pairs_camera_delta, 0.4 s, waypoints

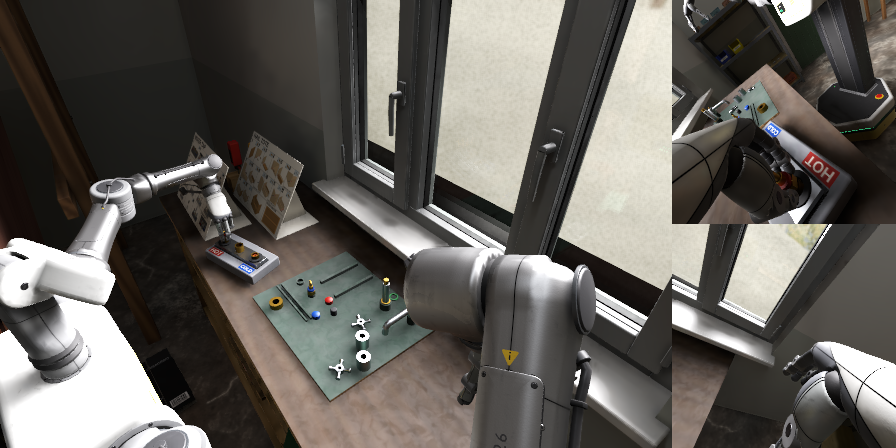R 218 196 514, 5 82 58, 96 -20 20, 104, tips 9 -10 133, 25 112 135, 7 113 135, -11 113 131. L -401 40 1423, 6 81 58, -55 -46 70, 17, tips 16 -34 134, 26 -66 135, 7 -68 136, -11 -47 60. Base. Camera 1690, -5 -82 -57

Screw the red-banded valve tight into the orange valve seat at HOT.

R: position x=+0 y=+0 z=+0 rotation rx=+0.1 ry=-0.1 rz=+0.1 | L: position x=+1 y=-1 z=-1 rotation rx=+0.5 ry=+11.2 rz=+8.4 grip=-15 thumb thumb_x=-1 thumb_y=-11 thumb_z=-3 index index_x=-1 index_y=+5 index_z=-2 middle middle_x=-1 middle_y=+7 middle_z=-2 ring ring_x=+0 ring_y=+0 ring_z=+0 | base forward=+0 left=+0 turn_left=+0.0
